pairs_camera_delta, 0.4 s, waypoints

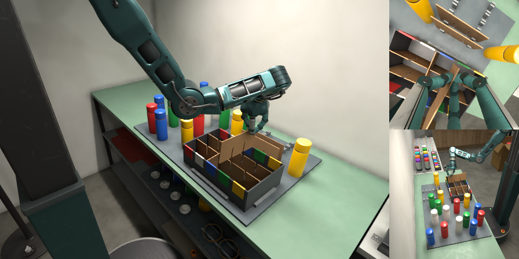R 219 3 816, 13 76 64, 62 44 -65, 0, tips 0 -10 152, 5 3 151, -6 3 151. Base. Camera 632, 0 -85 -52

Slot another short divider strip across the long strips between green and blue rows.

position x=+3 y=+12 z=+10 rotation rx=+0.6 ry=+0.3 rz=-0.7 grip=+22 thumb thumb_x=+0 thumb_y=+23 thumb_z=-14 index index_x=-25 index_y=-15 index_z=-21 middle middle_x=+25 middle_y=-15 middle_z=-22 | base forward=+0 left=+0 turn_left=+0.0
